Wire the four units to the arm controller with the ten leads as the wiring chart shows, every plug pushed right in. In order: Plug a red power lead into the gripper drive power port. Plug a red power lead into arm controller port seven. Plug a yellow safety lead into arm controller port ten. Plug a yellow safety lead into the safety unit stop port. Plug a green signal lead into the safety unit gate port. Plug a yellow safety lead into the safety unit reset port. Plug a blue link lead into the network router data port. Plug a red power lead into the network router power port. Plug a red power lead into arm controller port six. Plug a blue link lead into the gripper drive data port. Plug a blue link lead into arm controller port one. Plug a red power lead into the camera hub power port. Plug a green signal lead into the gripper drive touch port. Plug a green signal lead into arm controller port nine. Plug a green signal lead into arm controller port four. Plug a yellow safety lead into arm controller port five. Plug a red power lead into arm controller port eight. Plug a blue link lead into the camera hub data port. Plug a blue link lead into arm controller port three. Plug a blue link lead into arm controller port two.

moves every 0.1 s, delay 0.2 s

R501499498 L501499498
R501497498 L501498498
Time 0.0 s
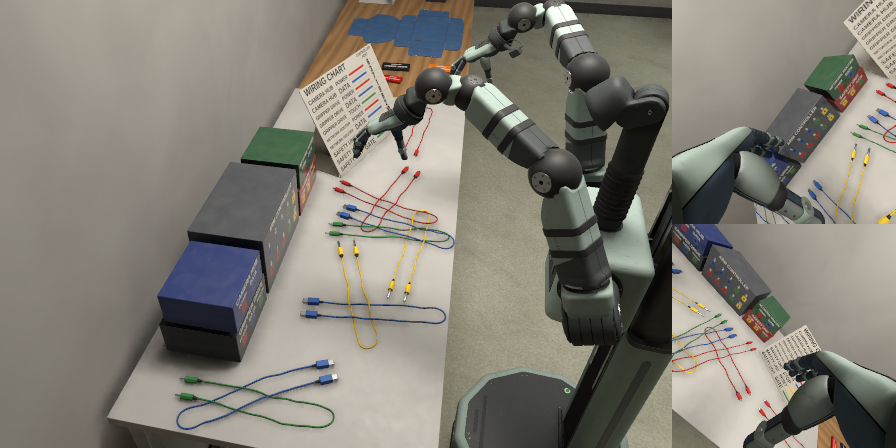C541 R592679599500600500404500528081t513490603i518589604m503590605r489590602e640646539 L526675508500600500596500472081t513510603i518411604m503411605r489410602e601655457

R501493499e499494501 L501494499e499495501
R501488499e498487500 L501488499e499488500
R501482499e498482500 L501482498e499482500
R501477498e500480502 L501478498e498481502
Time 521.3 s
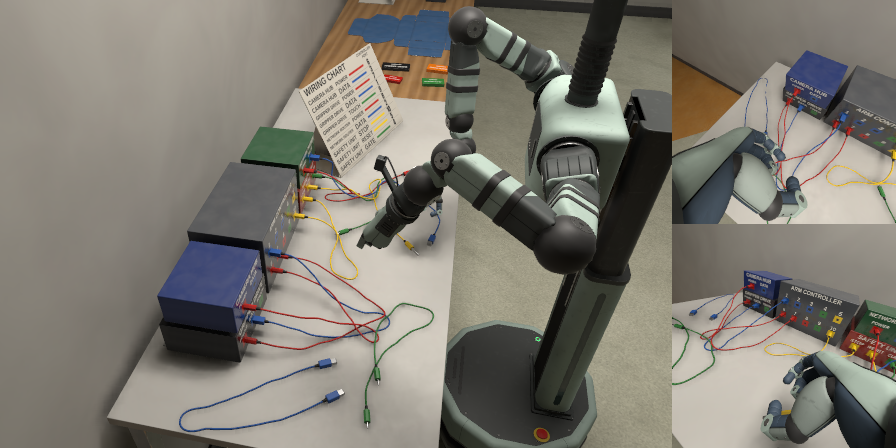C541 R558742529502582443400507507015t514520591i514559591m505536562r492534556e579634578 L518693468494566575562443554015t514480590i514442592m505464563r492466555e591654411

R503507488499497503500e493517500 L492484510507516497500
R502502495e497508501 L493485509507516496500
Re499502502 L494488508505513497500
L495491507503509498500
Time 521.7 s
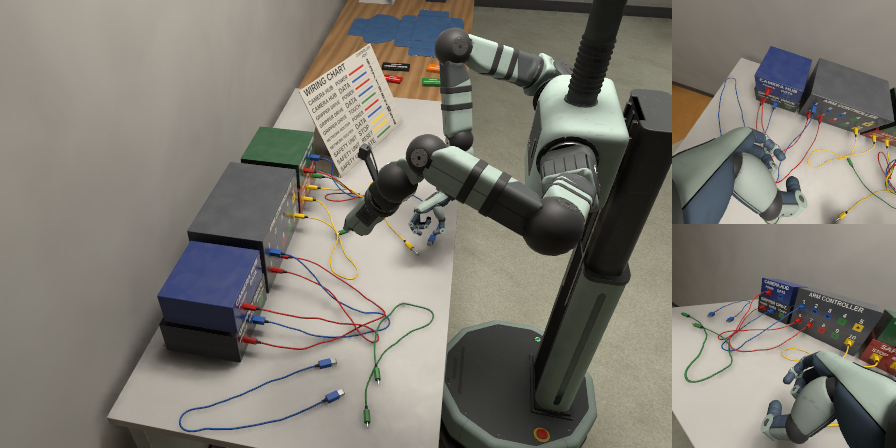C541 R559748521500582443400500500015t514520591i514559591m505536562r492534556e573647579 L515686472517557580570435531015t514480590i514442592m505464563r492466555e586648415

L498494504502506499500
hold
L502498501501500500500
L502499501
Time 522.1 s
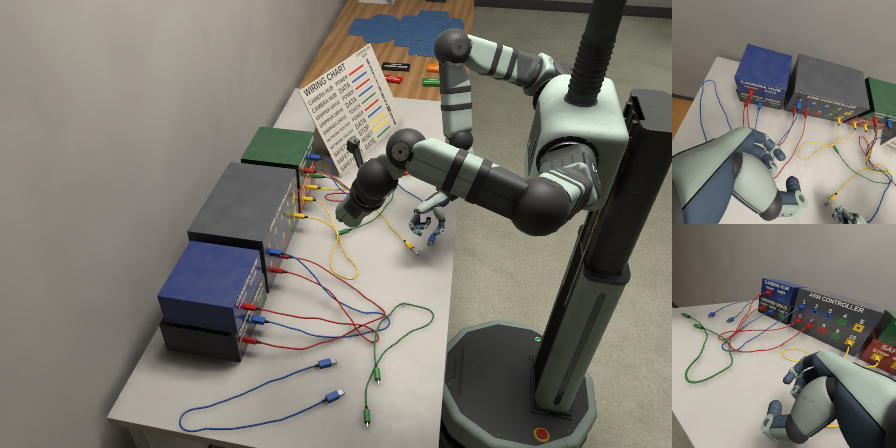C541 R559747520500582442400500500015t514520591i514559591m505536562r492534556e573647579 L513683474529553580571432519015t514480590i514442592m505464563r492466555e581643420

hold
hold
hold
R501500503 L502499502
R501500503
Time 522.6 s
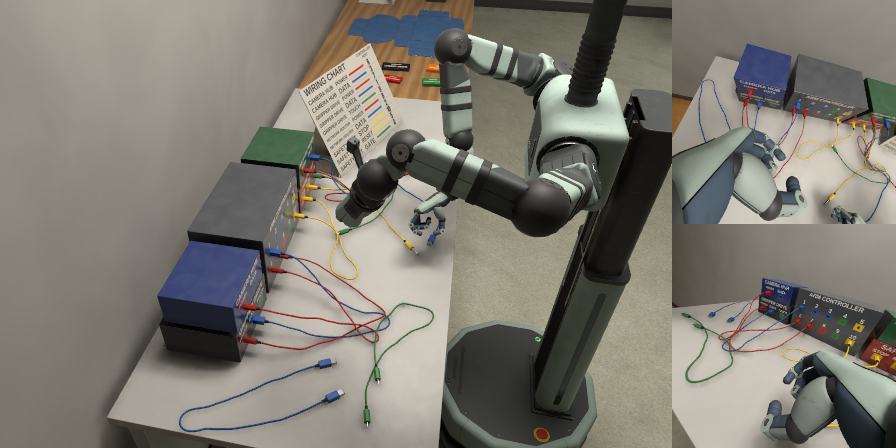C541 R559747520500582442400500500015t514520591i514559591m505536562r492534556e573647579 L513683474529552580571432519015t514480590i514442592m505464563r492466555e581643420

hold
hold
hold
R501499501 B500504500
B501511500
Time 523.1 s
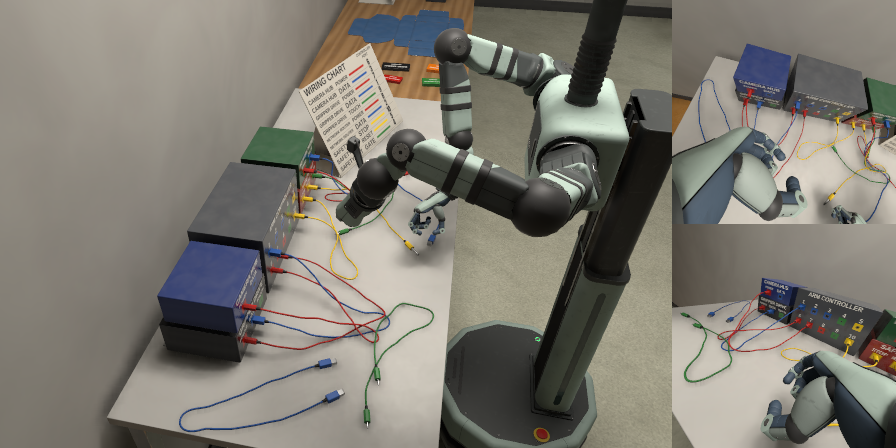C541 R559748521500582442400500500015t514520591i514559591m505536562r492534556e573647580 L513683475529552580571432519015t514480590i514442592m505464563r492466555e581643420

B501517500
B501524500
B502531500
B503536500
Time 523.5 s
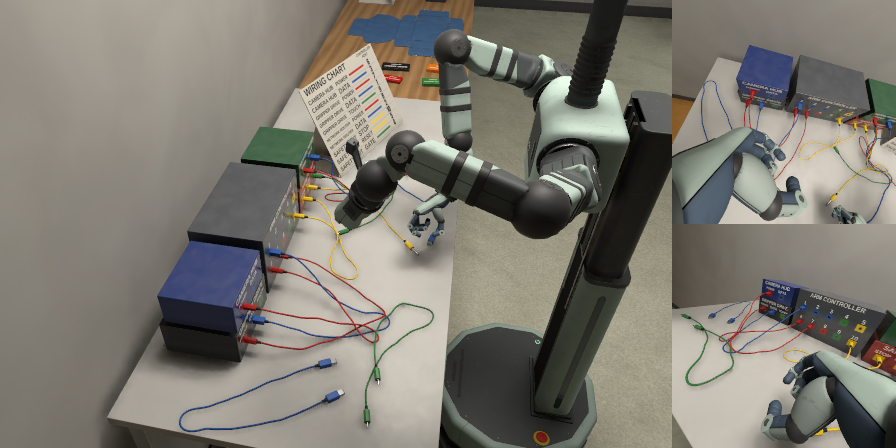C541 R558747518500582442400500500015t514520591i514559591m505536562r492534556e572647576 L512682471529553580571432519015t514480590i514442592m505464563r492466555e580643416

B503541500
B503546500
B503549500
B503553500
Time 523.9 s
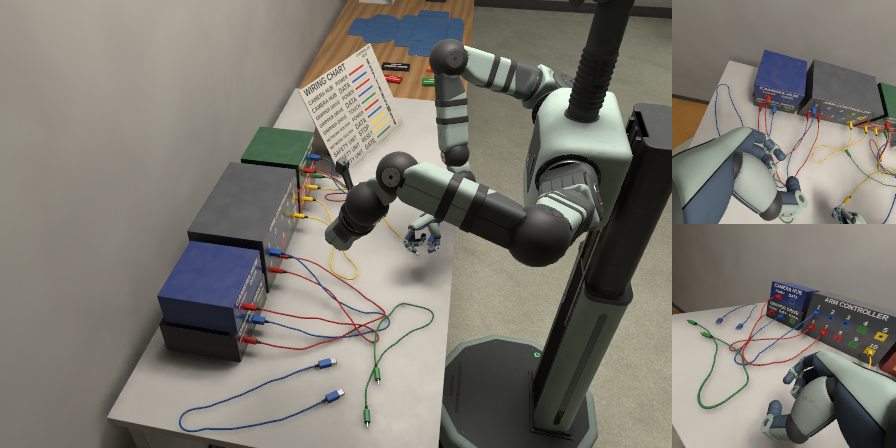C541 R553747502500582442400500500015t514520591i514559591m505536562r492534556e567647561 L507683456529552580571432519015t514480590i514442592m505464563r492466555e575643401

B503556500
B503558500
B504558500
B504558499
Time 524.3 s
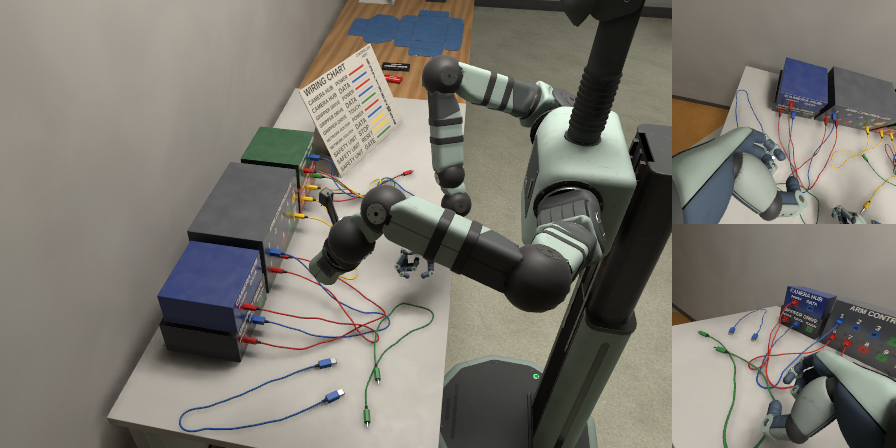C541 R545747476500582442400500500015t514520591i514559591m505536562r492534556e559647532 L500683430529552580571432519015t514480590i514442592m505464563r492466555e567643372

B504558499
B503557500
B503554500
B503551500
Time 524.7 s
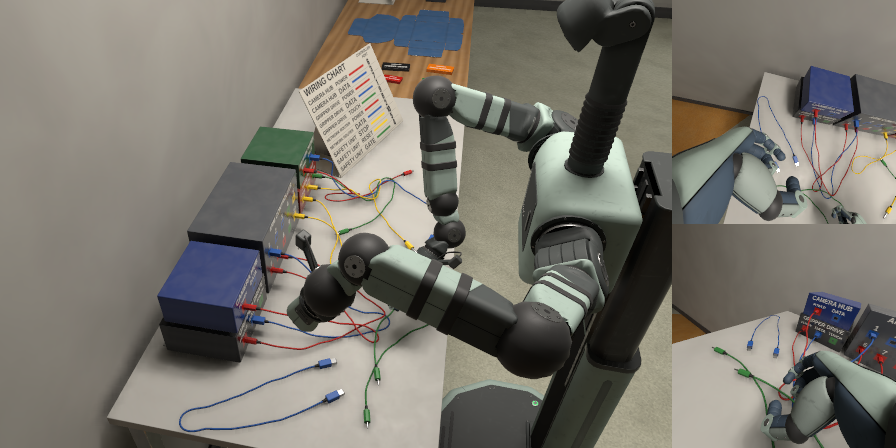C541 R538747455500582442400500500015t514520591i514559591m505536562r492534556e553647514 L493683408529552580571432518015t514480590i514442592m505464563r492466555e561643353

B503548500
B503543500
B503538500
B502533500
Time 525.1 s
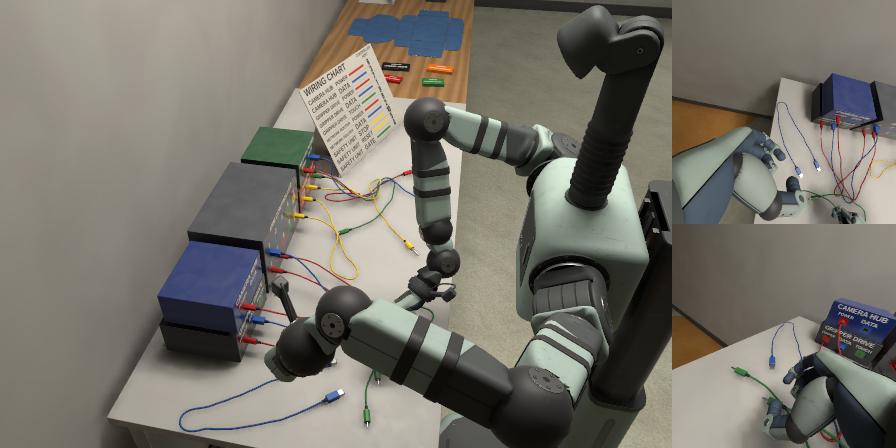C541 R532747432500582442400500500015t514520591i514559591m505536562r492534556e546647491 L486683385529552580571432518015t514480590i514442592m505464563r492466555e554643331

B501526500
B501519500
B501514500
B501507500
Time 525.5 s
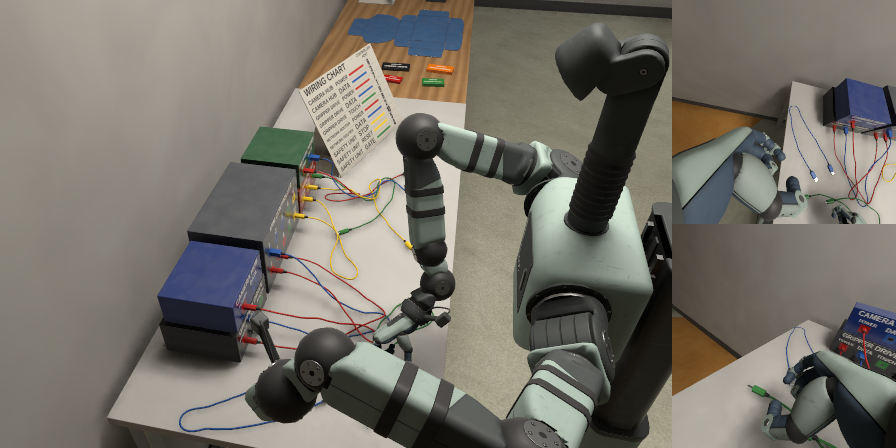C541 R528747418500582442400501500015t514520591i514559591m505536562r492534556e542647477 L482683371529552580571432518015t514480590i514442592m505464563r492466555e550643317

hold
hold
hold
hold
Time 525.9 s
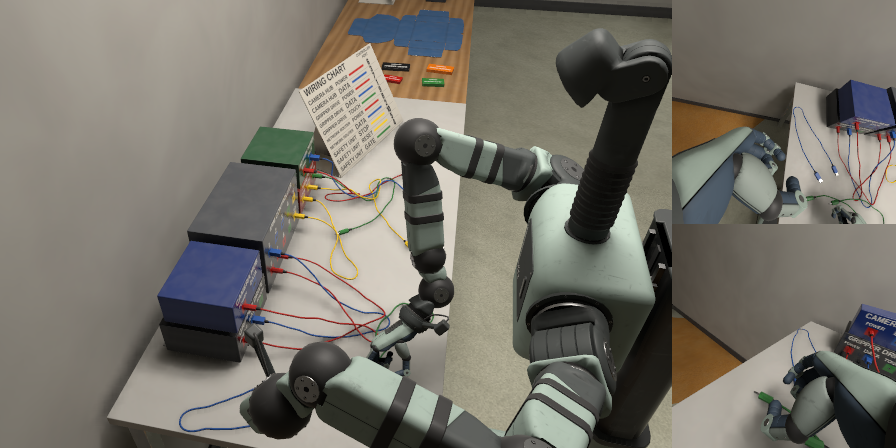C541 R526747414500582442400500500015t514520591i514559591m505536562r492534556e541647474 L481683368529552580571432519015t514480590i514442592m505464563r492466555e549643313

hold
hold
hold
hold
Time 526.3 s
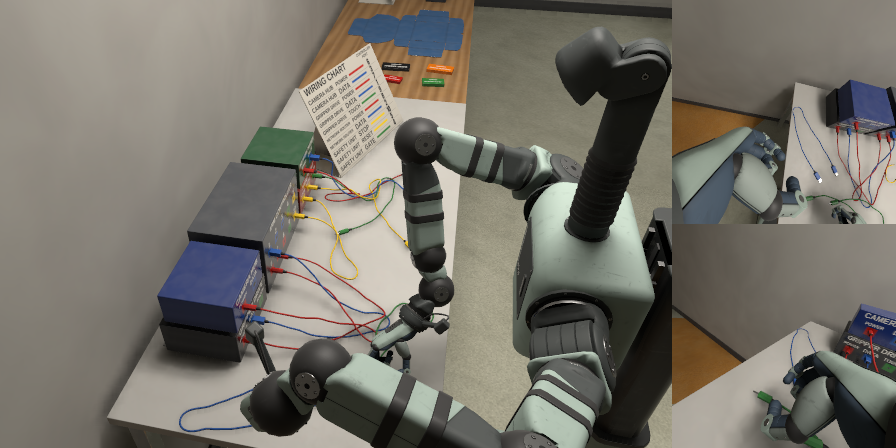C541 R527747415500582442400500500015t514520591i514559591m505536562r492534556e541647473 L481683368529552580571432519015t514480590i514442592m505464563r492466555e549643313

hold
hold
R501503499
R502506498
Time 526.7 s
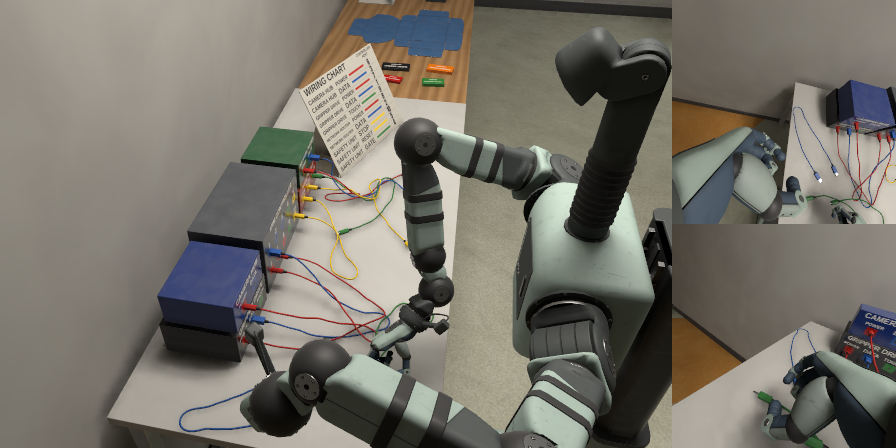C541 R527747415500582442400500500015t514520591i514559591m505536562r492534556e541647473 L481683368529552580571432519015t514480590i514442592m505464563r492466555e549643313

R502509498e496512500
R501511498e495516504
R501510499e495515507
R501507500500500501500e497514505
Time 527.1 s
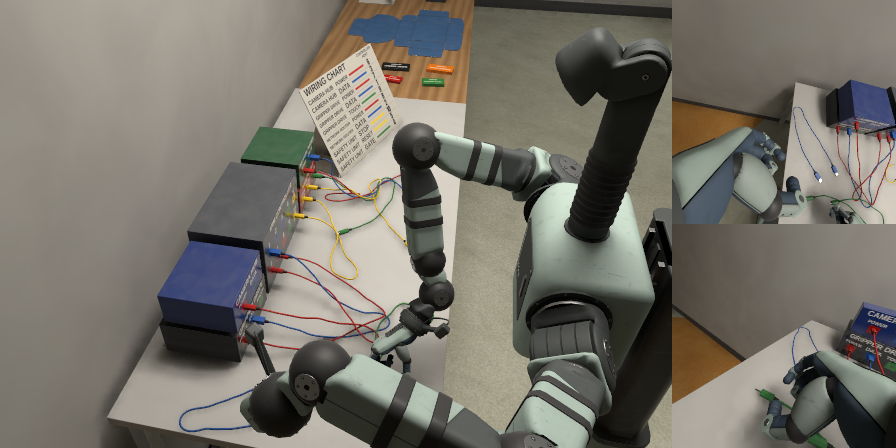C541 R527750414500582442400500500015t514520591i514559591m505536562r492534556e540650473 L481683368529552580571432519015t514480590i514442592m505464563r492466555e549643313

Re498507505
hold
hold
hold
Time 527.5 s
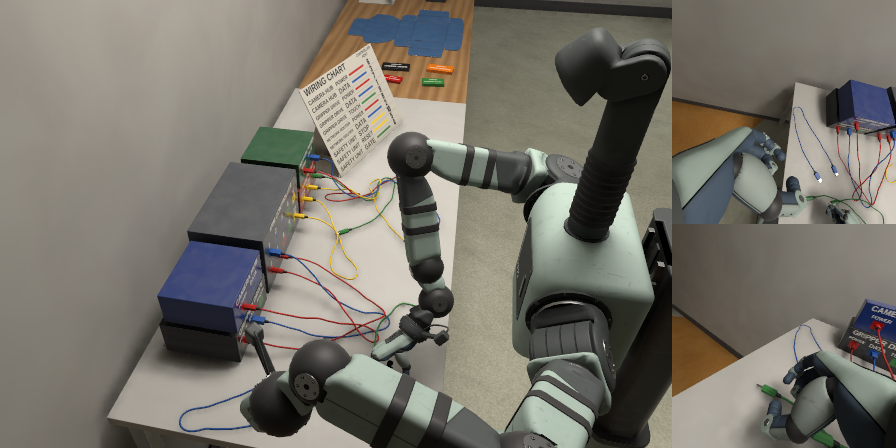C541 R527753413500582442400500500015t514520591i514559591m505536562r492534556e538656476 L481683368529552580571432519015t514480590i514442592m505464563r492466555e549643313

R501500501
R500501501t500501500i500499500
R496505500t500502499i500498499
R490511499t501507498i501493498m500500498r500500498
R483519499500499500500t500500499i500499500m500501500r500500499
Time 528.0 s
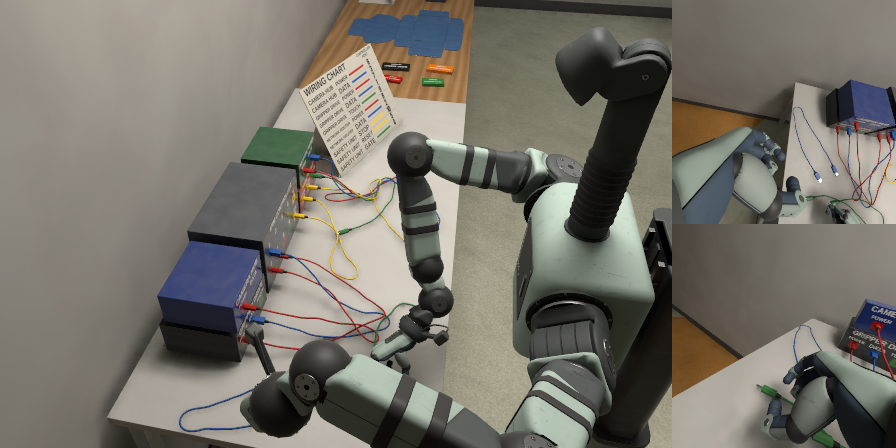C541 R526754413500582442400500500014t514520591i514559591m505536562r492534556e538656476 L481683368529552580571432519015t514480590i514442592m505464563r492466555e549643313

R480524498500498500500t501505499i501495499m500500499r500500499
R485524498t500498501i500502501m500500501r500500501
R491522499t500498501
R497519500i499503501e498522504
